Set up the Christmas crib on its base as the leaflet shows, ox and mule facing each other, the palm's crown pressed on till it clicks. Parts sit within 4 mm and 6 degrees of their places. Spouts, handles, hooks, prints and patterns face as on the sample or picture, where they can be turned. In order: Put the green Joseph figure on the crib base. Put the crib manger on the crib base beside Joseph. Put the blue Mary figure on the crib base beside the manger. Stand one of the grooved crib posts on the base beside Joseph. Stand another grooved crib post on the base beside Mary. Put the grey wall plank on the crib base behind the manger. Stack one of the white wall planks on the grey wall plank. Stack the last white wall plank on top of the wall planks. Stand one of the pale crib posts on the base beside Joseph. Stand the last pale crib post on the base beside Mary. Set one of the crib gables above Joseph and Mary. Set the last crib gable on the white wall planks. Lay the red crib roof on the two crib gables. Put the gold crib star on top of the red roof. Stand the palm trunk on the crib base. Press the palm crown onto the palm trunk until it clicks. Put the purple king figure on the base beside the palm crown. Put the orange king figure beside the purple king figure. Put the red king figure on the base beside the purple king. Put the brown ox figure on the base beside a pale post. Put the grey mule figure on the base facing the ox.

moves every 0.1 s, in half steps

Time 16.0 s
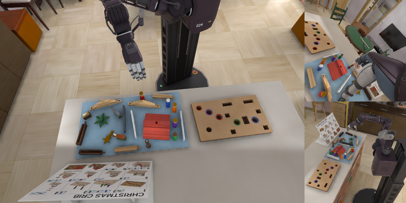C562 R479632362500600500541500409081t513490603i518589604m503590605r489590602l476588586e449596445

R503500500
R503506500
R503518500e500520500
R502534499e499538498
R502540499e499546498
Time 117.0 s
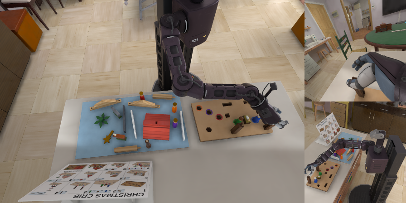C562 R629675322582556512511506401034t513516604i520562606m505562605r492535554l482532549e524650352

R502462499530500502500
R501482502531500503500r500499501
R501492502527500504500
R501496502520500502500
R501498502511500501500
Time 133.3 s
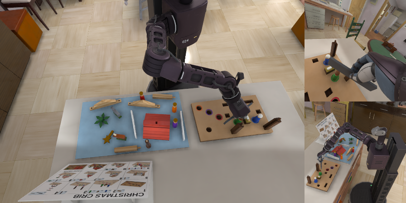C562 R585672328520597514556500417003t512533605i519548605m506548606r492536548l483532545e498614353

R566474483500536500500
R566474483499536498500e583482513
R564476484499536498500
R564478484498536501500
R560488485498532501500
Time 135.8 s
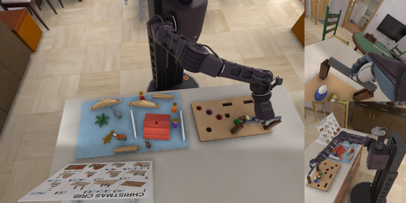C562 R610676321521598496511494401003t512533605i519548605m506548606r492536548l483532545e533618359

R500510503
R501510502
R501510502
R501510502
R500506503
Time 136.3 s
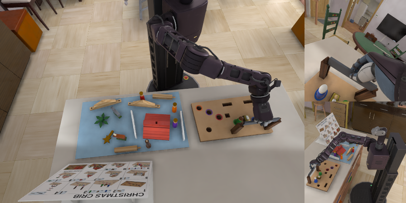C562 R610679321521598496511494401003t512533605i519548605m506548606r492536548l483532545e533620359

R500502503
hold
hold
R500516503
R500536503499502498500
R501546502
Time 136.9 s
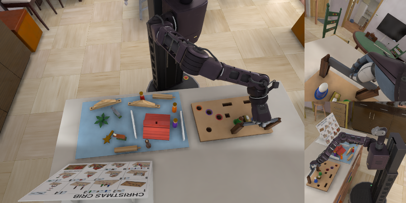C562 R610683321521598496511493401003t512533605i519548605m506548606r492536548l483532545e533623359

R503548503
R503546503e502540496
R500548503
R498548501
R500546503
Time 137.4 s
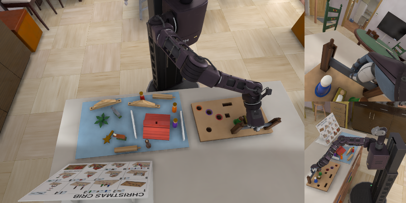C562 R610695321521598496510493401003t512533605i519548605m506548606r492536548l483532545e535632358

R503540503
R501532502
R500518503
hold
hold
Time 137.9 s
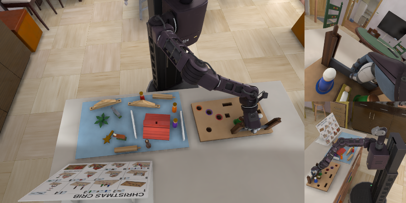C562 R610702321522598495510493401004t512532605i520548605m505548606r492536548l483532545e536637358

Rt500515494i499492497m499493497
Rt500505498i500497499m500498499
Rt500499500i500501500m500501500
Rt500497500i500503500m500503500
Rt500495500i500505500m500505500
R501500502t500491500i500509500m500508499r500500502l500500501
Rt500493500i500506500m500505499r500498505l500501503
Rt500496500i500502500m500502499r500499503
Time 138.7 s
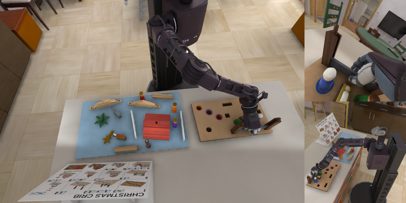C562 R610702321522598496511493401020t512524605i520557605m506556605r492535549l483532546e536637358

R500494503r500497504l500500502
R500472503t501500500r500498503l500500502
R498444501i500499500
R497414500500498500500e482444497
R493398503500494500500r500501501l500500501e476432496
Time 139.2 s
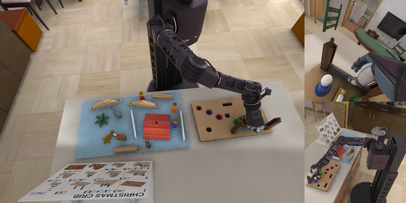C562 R610692321522598496511493401020t513523605i520555605m506556605r492533554l482533549e534630358

R476392502500488500500e455426492
R458402503502478499500r500501501
R440428502503468500500
R428456504503464500500
R424480505503462500500
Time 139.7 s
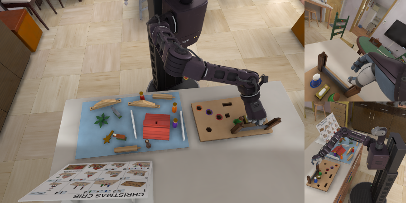C562 R598671321522598501532494405020t513523605i520555605m506556605r492534555l482532550e515617354

R424492505502460499500
R427498505503460500500
R427500505503460500500e409508502
R427500505503460500500e415508507
R424500505503460500500
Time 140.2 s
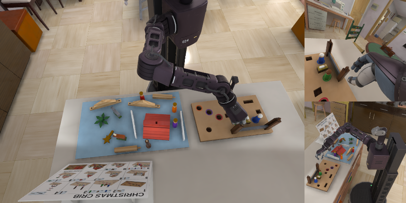C562 R579671322521597511563495422020t513523605i520555605m506556605r492534555l482532550e490618352

R426498503501460502500
R427498505501460502500
R427500505501460502500
R425500506501458502500
R425500506503458503500
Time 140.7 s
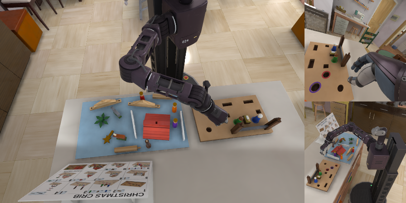C562 R559670323515597519586497449020t513523605i520555605m506556605r492534555l482532550e472625356

R427500505501460502500
R427500505501460502500
R427502505501460502500e473514511
R428510504503460503500e482508509
R431524504500460503500
